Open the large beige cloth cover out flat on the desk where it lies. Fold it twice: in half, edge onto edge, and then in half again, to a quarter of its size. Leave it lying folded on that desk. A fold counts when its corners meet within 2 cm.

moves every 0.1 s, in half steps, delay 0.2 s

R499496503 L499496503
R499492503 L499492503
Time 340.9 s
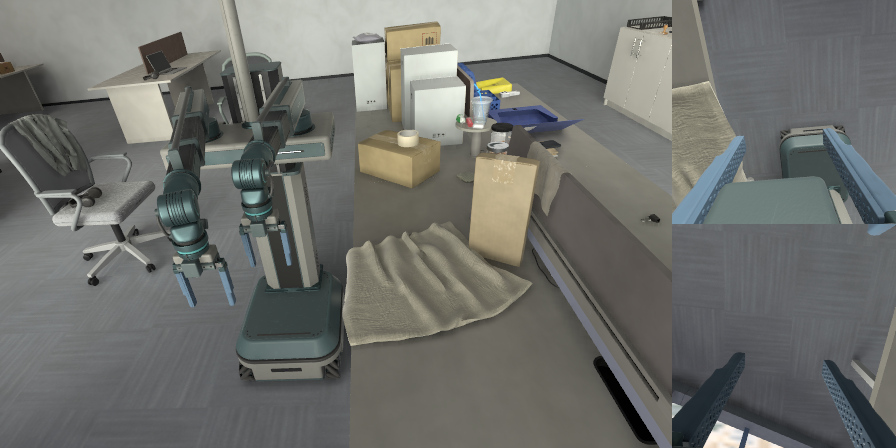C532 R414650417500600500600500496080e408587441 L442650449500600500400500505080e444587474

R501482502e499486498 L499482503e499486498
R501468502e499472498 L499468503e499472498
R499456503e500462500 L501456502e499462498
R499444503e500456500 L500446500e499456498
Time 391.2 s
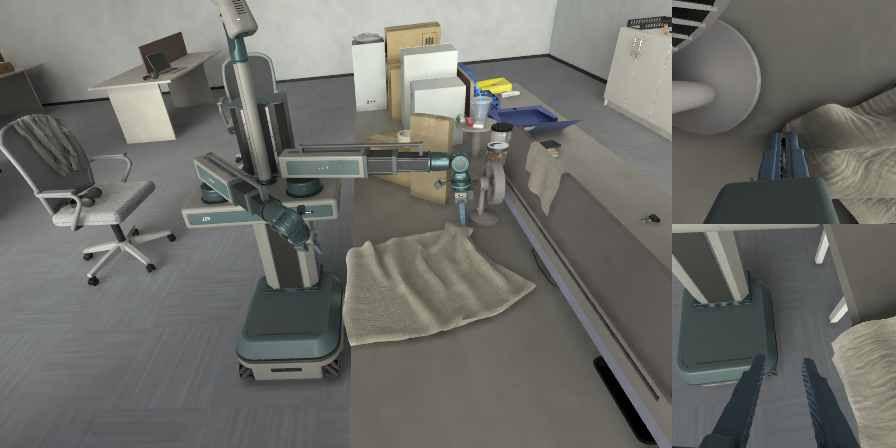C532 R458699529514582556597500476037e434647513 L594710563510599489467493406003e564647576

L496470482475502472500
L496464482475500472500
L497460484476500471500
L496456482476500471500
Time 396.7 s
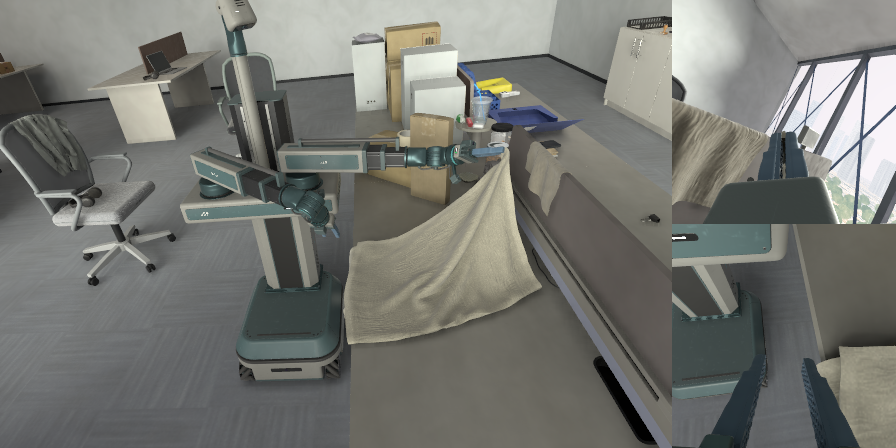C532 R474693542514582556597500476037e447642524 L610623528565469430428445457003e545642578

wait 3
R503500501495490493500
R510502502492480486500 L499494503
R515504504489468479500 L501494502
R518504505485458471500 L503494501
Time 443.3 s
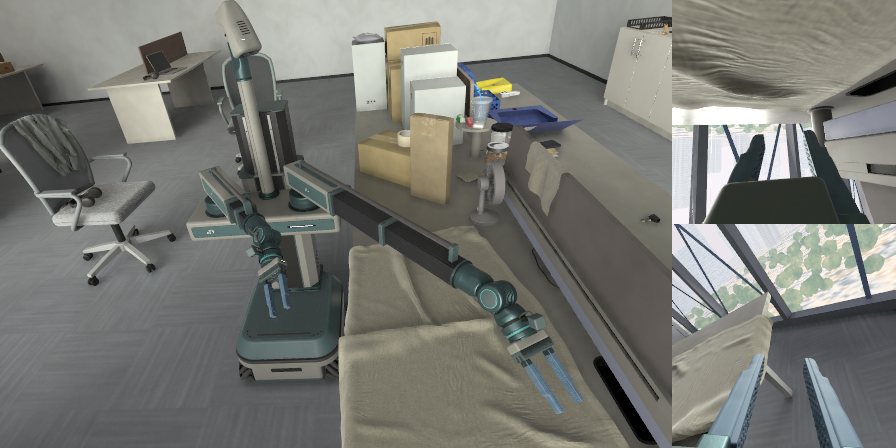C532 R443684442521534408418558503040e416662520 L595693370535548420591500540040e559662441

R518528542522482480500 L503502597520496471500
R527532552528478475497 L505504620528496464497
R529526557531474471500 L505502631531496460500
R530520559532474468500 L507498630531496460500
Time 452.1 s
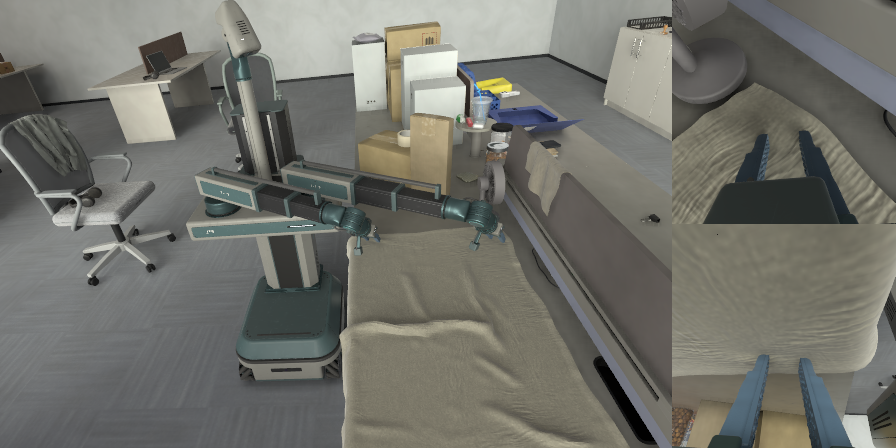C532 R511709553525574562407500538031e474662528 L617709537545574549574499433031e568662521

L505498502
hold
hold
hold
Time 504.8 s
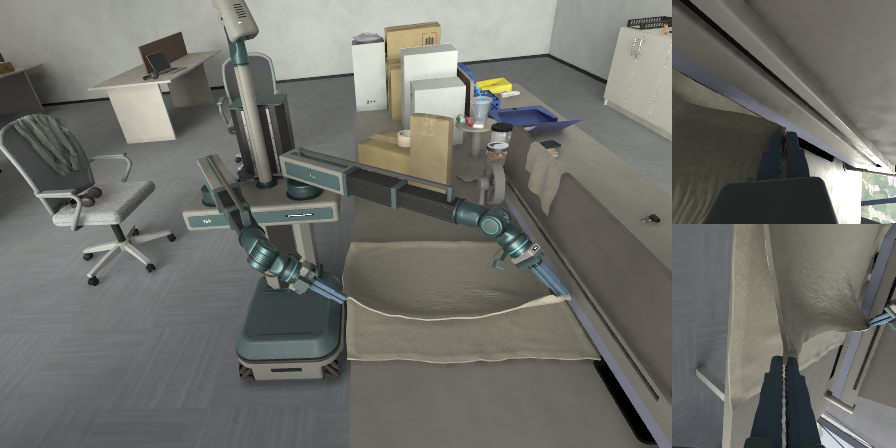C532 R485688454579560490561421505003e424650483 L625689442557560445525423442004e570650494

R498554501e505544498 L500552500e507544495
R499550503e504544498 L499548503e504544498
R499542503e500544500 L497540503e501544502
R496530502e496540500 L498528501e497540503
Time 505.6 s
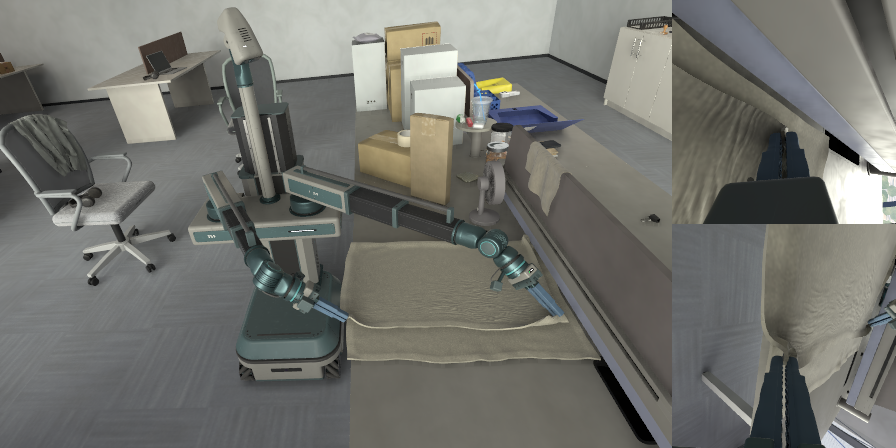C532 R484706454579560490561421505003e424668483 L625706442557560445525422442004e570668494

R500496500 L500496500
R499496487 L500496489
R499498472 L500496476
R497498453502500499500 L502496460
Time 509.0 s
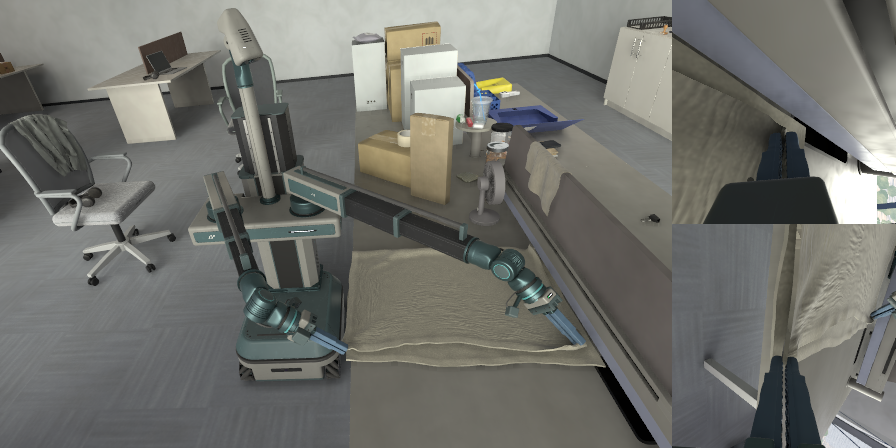C532 R483706426579560490561420501003e425668456 L627706418557560445525423442004e574668472

L499496503
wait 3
R499498503
L498498501
hold
R498498501
hold
hold
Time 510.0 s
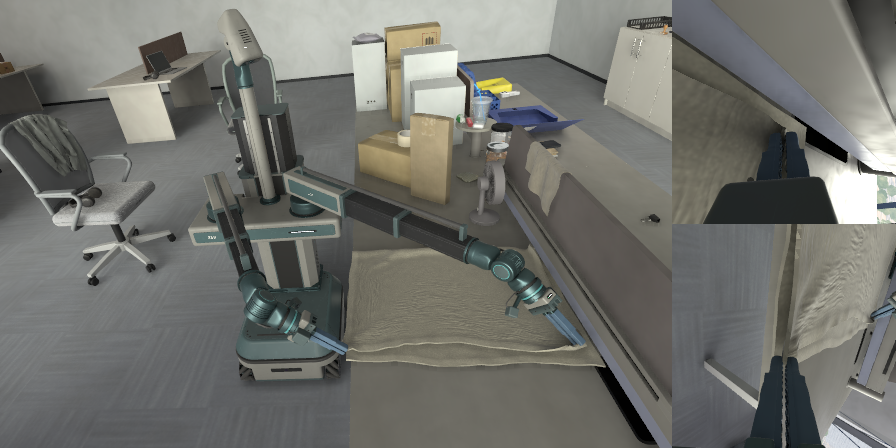C532 R483707426579560490561420501003e425669456 L627707418557560444525422442004e574669472

L500500500
R500500500
L499500503
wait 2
L494500501
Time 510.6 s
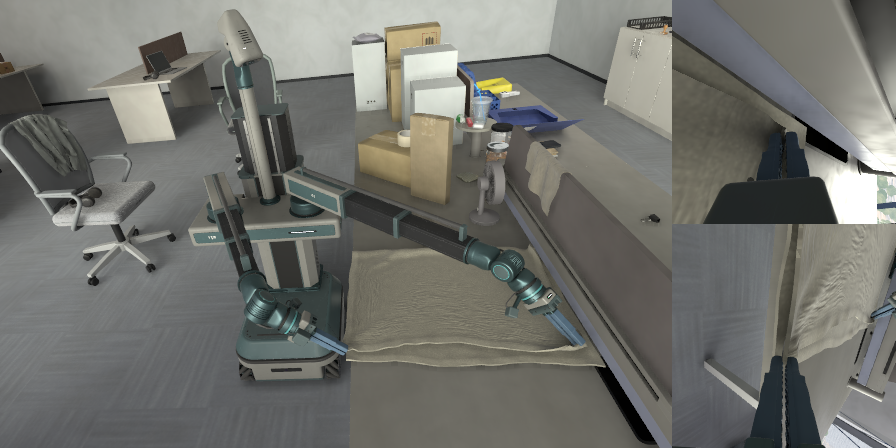C532 R484707426579560490560420501003e425669456 L627707418558560444525422442004e574669472

L486500502
L477500502
L475500502
L478500501
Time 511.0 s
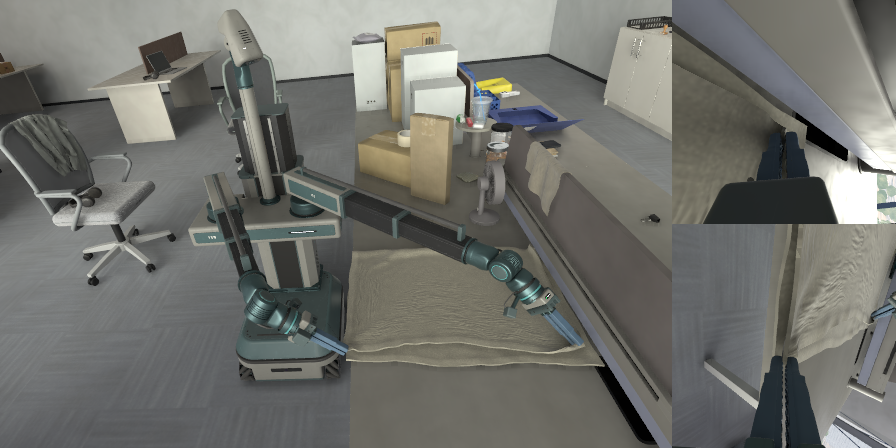C532 R484707426579560490561420501003e425669456 L625707418558560444525422442004e573669472

L485500500
R497494497501500497500 L493494494497500499500
R494490492499500494500 L502486484496500495500
R494488487499500494500 L511484471495500493500
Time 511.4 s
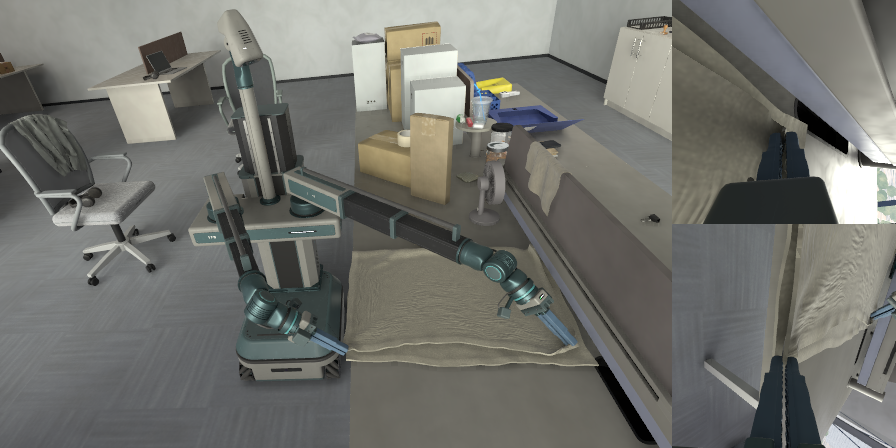C532 R484707426579560490560420501003e425669456 L622707418558560444525422442004e569669472

R495488485 L516484467496500495500
R494492487499500498500 L514488472
R496494491499500498500 L509492481
L505494491
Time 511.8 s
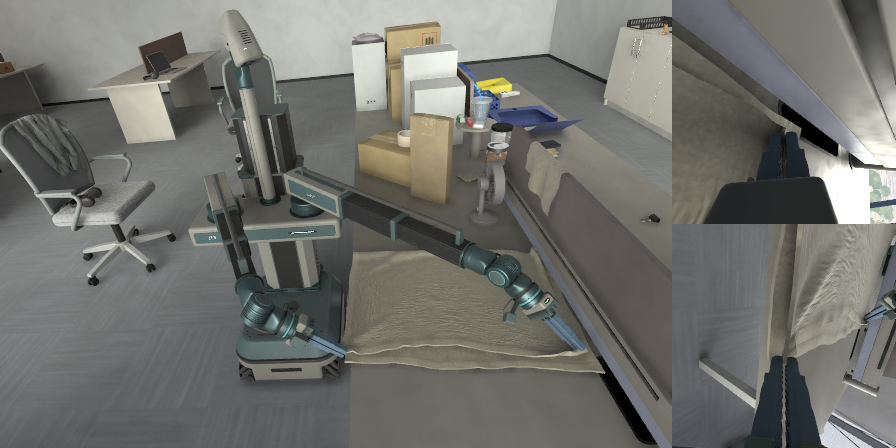C532 R483705423581557490558418501003e423669453 L625705412560556443522420444004e570669468

R497496499
hold
hold
R497494497499500498500 L500494500497500499500
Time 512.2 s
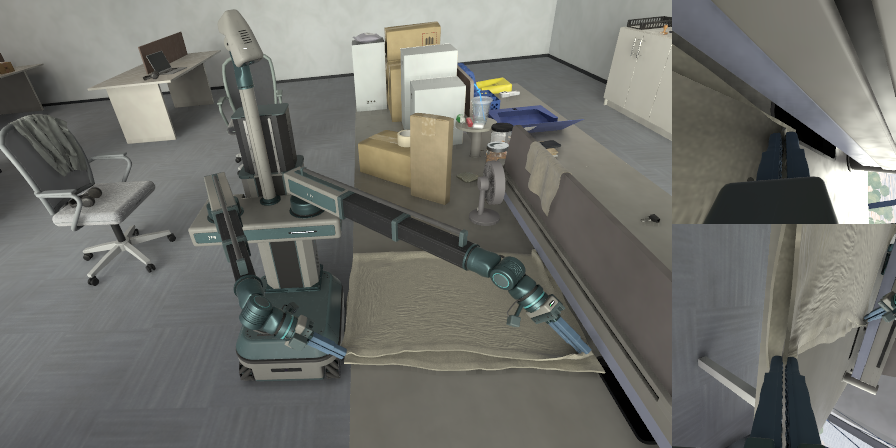C532 R483705422582557490557418502003e423669452 L626705411560556443522420445004e572669466

R492492491500500496500 L502492499
R486488484500500496500 L504492498
R486486482499500494500 L504492498499500498500
R489488485 L504492498
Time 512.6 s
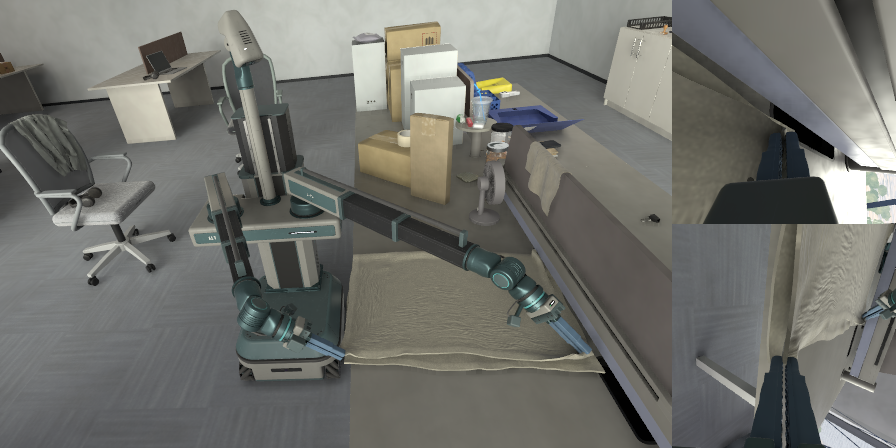C532 R482705420583555490556417502003e422669451 L626705410560555442522419445004e572669466

R491490489
R497496493 L500494500
R503502497500500504500 L500496500500500500500
R510508498501500506500 L499498498501500502500
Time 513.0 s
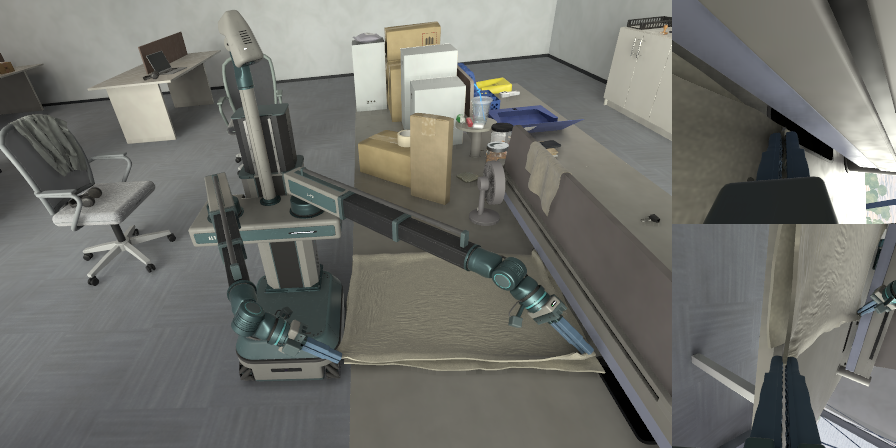C532 R480703417584553490554416502003e419669448 L627705410560555442522419445004e573669466

R512508497501500506500
R509506496501500506500 L500496500
R505504498 L498496501500500500500
R503500501501500502500 L498496501
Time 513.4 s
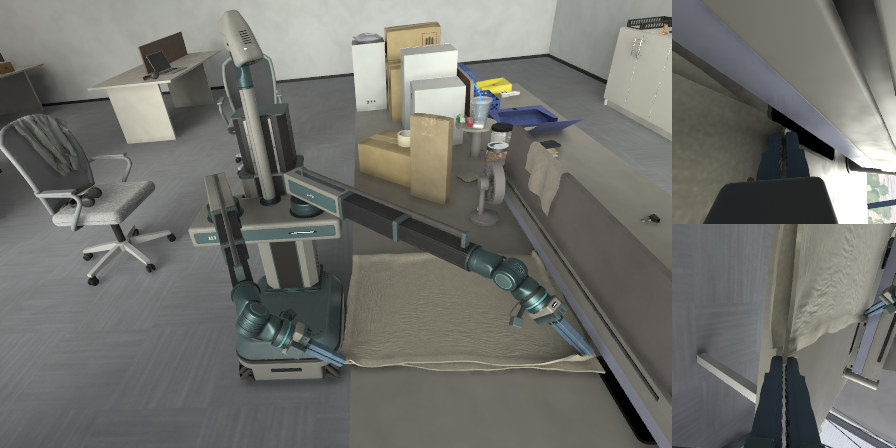C532 R482706416582557490557418502003e422669446 L627705409560556442522420445004e573669465

L498494501500500500500
hold
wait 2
R501496506 L500490500499500498500
R501494513500500500513 L499488498497500497512
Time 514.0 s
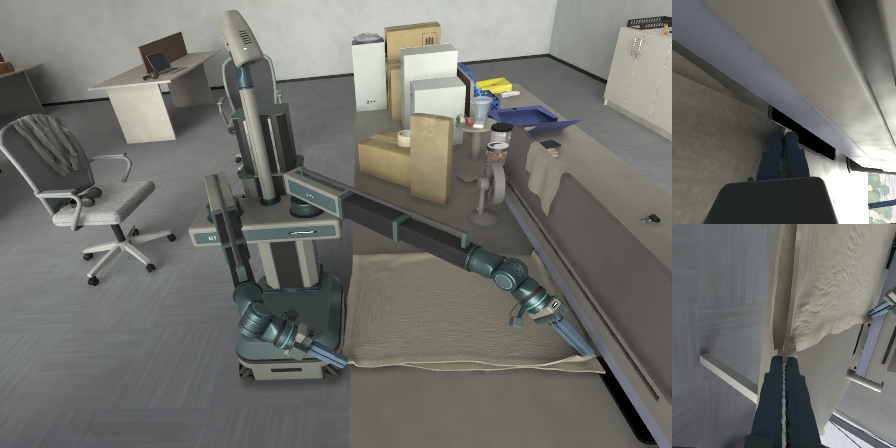C532 R483706416581558490558419502003e424669446 L627705409559556443522420445004e573669465

L497488499
hold
hold
hold
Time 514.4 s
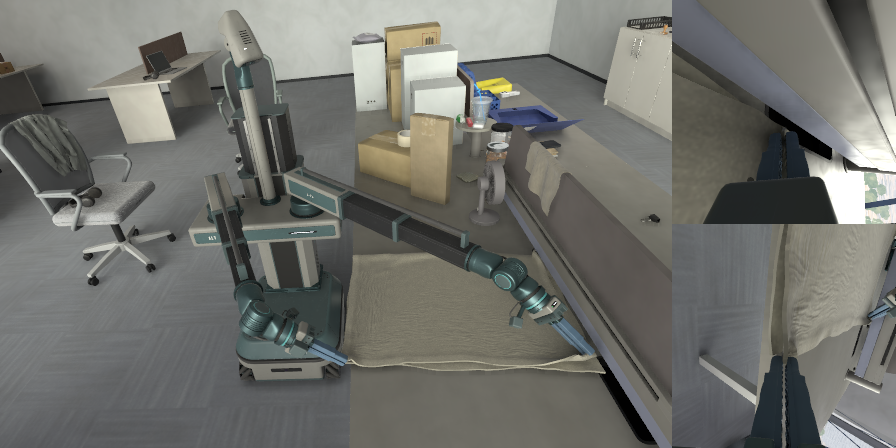C532 R483706417581558490558419502010e424669447 L627704409560555442521419446005e573669465

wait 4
R491492504499500498500 L499494492
R482490504498500496500 L497494479498502501500
R473486503498500495500 L496490465496502502500
R469482503499500492500 L494488457494502501500
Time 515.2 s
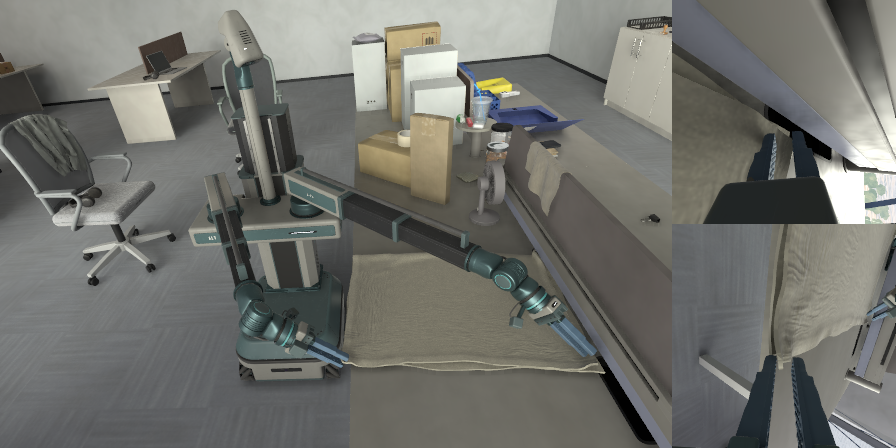C532 R483706417581558490558419502016e423669447 L627704408560555442522419446016e573669464

R467480504499500492500 L494486457492504501500
R471482504499500492500 L494484461491504500500
R477484503499500494500 L494484472493502499500
R483486501500500496500 L494486481
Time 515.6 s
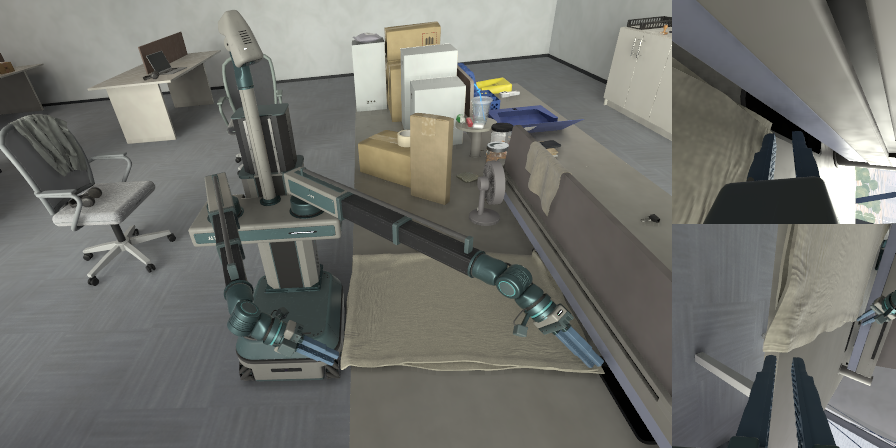C532 R476703418584553489554416502016e416669448 L626703400558553438521417449016e574669458

R490490502 L496488491497500499500
hold
hold
R500494500500500500500
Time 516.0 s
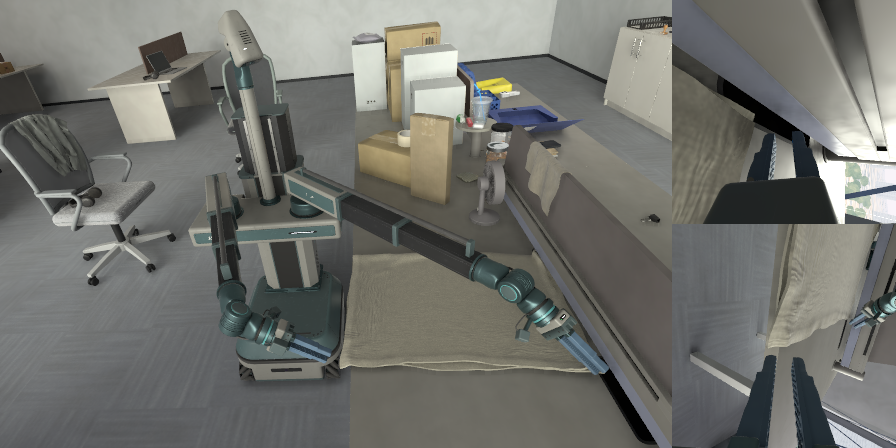C532 R473701418586550489551414503016e412669449 L625702395558551436520415451016e573669455

hold
R499488503e500492500 L499486503e504492498
R499474503e500478500 L499474503e502478499
R499460503e500464500 L499458503e502464499
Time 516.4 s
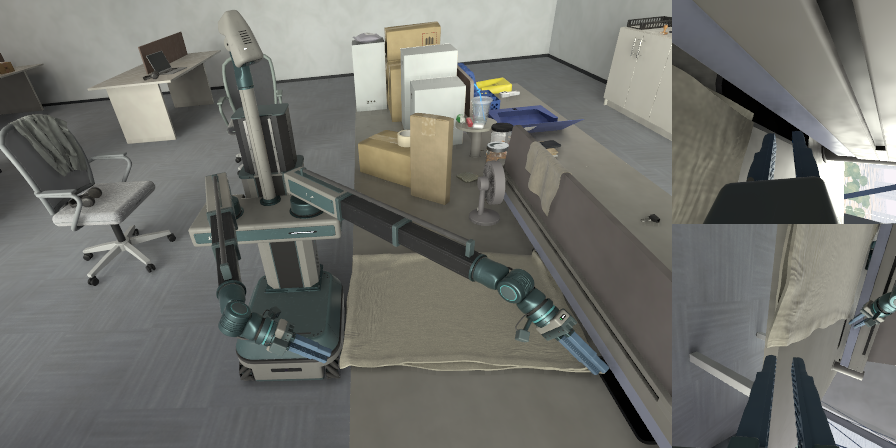C532 R473701418586550489551414502016e412669449 L625702395558550436520415451016e573669455

R498448501e498458501 L498446501e500458500
R498438501e496456502 L498436501e499456503
R498440501e496456502 L498438501e499456503
R499444503e498456501 L499442503e501456502
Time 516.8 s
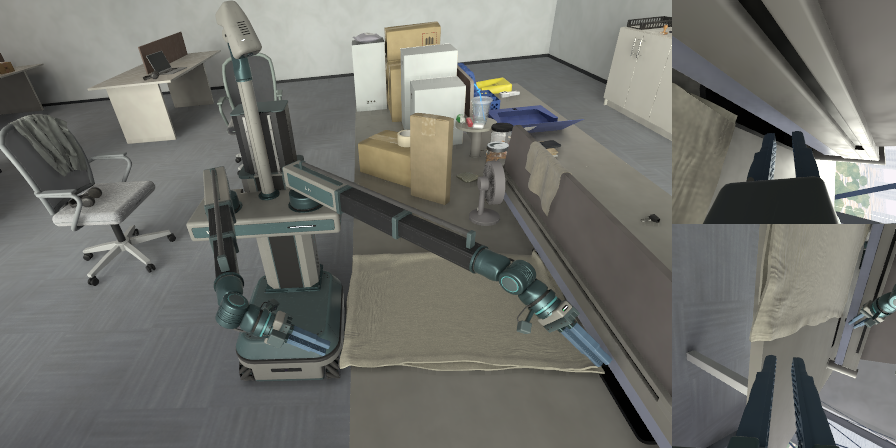C532 R473695418586550489551414503016e412663449 L625695395558550436520415452016e573663455

R499446503e500456500 L499444503e502456499
R499446503e500456500 L498446501e502456499
R498446501e500456500 L498444501e502456499
R498446501e500456500 L498444501e500456500
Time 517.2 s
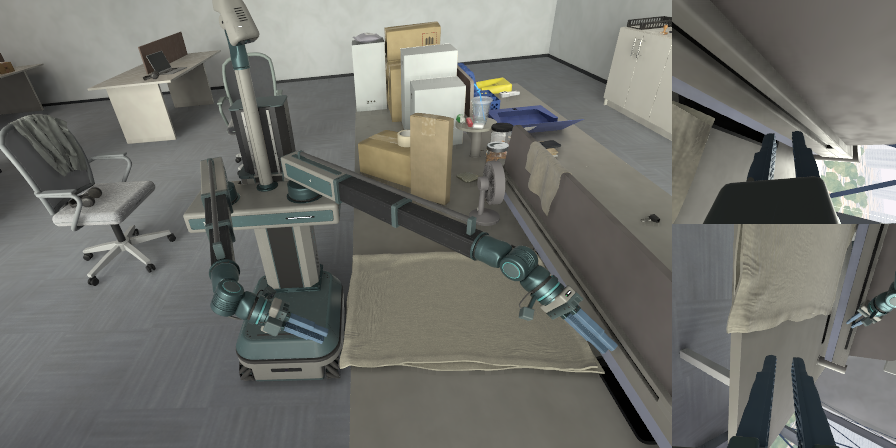C532 R473682418587549489549413503016e412653449 L625683395558549435520414452016e573653455

R496448502e500456500 L499446503e502456499
R497456503e503456501 L499454503e504456498
R499470503e504468500 L499468503e505468496
L498484501
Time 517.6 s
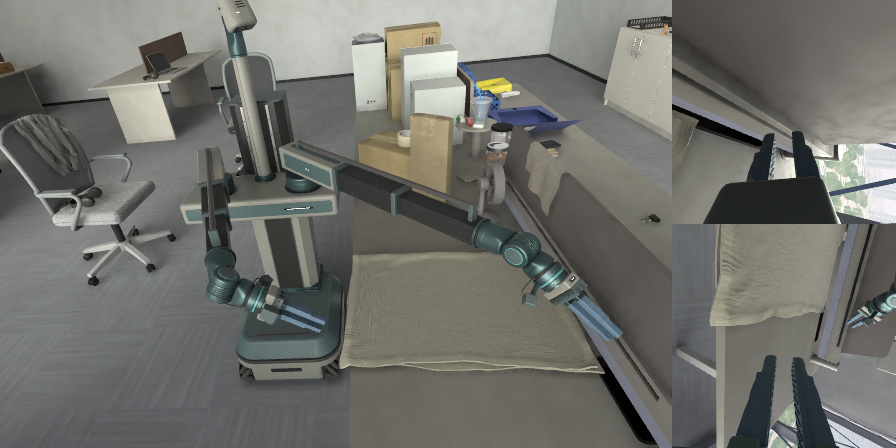C532 R473673418586549489550413503016e412643449 L625673395558550436520414452016e573643455

hold
hold
hold
R499498503495498502500 L482500519503502503500
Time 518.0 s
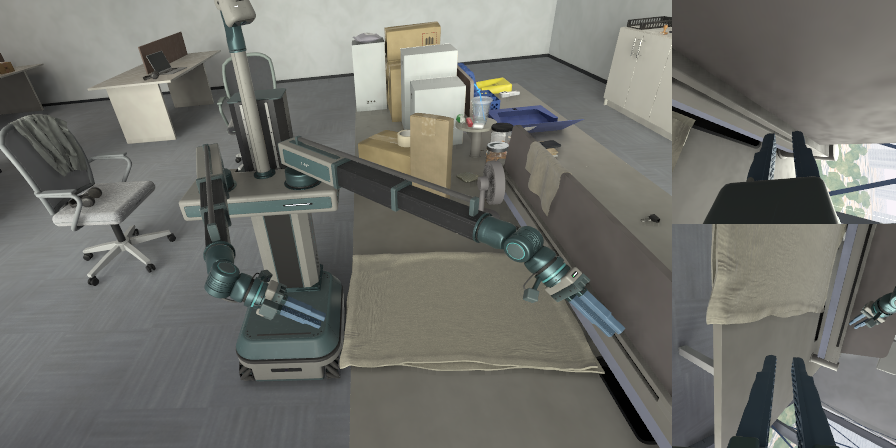C532 R473671418586551489551414502016e412638449 L625671394558551436521415451016e573638455

R501502502491496504503 L465510535507504506503
R503506501486492508500 L448518556512506508500
R504510500481490511505 L436526568516508511505
R506510499479488511500 L430528574516508511500
